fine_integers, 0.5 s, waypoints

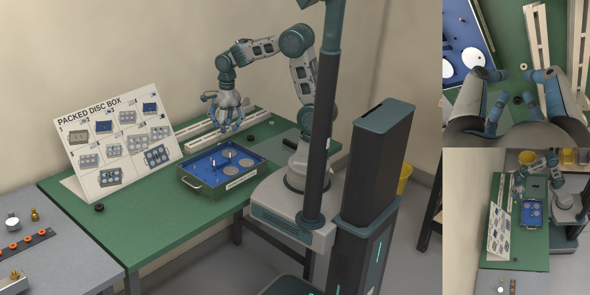R 486 -77 100, 0 1 -100, 43 -90 -1, 47, tips 0 -33 158, 33 0 157, 0 33 158, -33 0 157. Base. Camera -650 1221 1022, 57 -64 -51, -74 -67 0
48556,-7661,10028,-30507,-6855,25,4707,0,-3288,15754,3326,0,15742,0,3319,15780,-3333,0,15747,0,0,0

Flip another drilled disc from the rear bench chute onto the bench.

63894,-21635,9704,-29507,-10474,-27,4699,0,-3281,15757,3309,0,15743,0,3322,15743,-3318,0,15738,-5,2,0
